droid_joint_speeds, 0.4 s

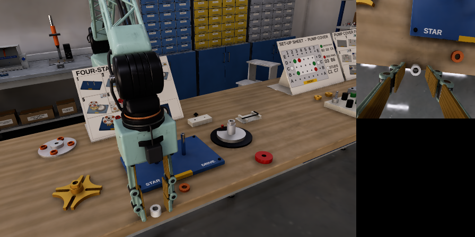R joints 4 59 70 0 51 -4, 1000 -75 29, 0 0 -100, 0 100 0, 56. Torso joints 100. Camera 1469 -189 494, -84 34 -43, 41 91 -6

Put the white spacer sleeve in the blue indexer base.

[0.00, 0.00, 0.00, 0.00, 0.00, 0.00, 0.91, 0.000]
